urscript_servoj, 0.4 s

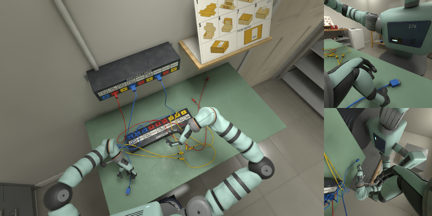R joints 105 111 -67 109 -33 87 15, 453 -251 1076, 56 66 -50, -76 64 0, 23, tips 12 21 105, 18 57 105, 3 57 105. L joints 134 33 -124 84 -31 100 79, 405 23 871, -58 38 -72, 54 84 1, 30, tips 13 -9 93, 13 -66 92, 5 -36 62. Torso joints 104. Base. Camera 247 -141 1806, 43 -18 -88, -43 -90 -3
servoj([1.8302, 1.9423, -1.1668, 1.8965, -0.5705, 1.5215, 0.2686]) # right
rq_move(181) # right
set_thumb([0.012, 0.021, 0.105]) # right
set_index([0.018, 0.057, 0.105]) # right
set_middle([0.003, 0.057, 0.105]) # right
servoj([2.3354, 0.5703, -2.1556, 1.4626, -0.5434, 1.7511, 1.3764]) # left
rq_move(160) # left
set_thumb([0.013, -0.009, 0.093]) # left
set_index([0.013, -0.066, 0.092]) # left
set_middle([0.005, -0.036, 0.062]) # left
set_torso([0.104])
set_base([0.000, 0.000, 0.0000])

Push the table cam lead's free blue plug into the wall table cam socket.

servoj([1.8305, 1.9420, -1.1666, 1.8975, -0.5695, 1.5198, 0.2695]) # right
rq_move(180) # right
servoj([2.3238, 0.5248, -2.1386, 1.4433, -0.5607, 1.7773, 1.3582]) # left
rq_move(194) # left
set_thumb([0.014, -0.018, 0.090]) # left
set_index([0.014, -0.062, 0.092]) # left
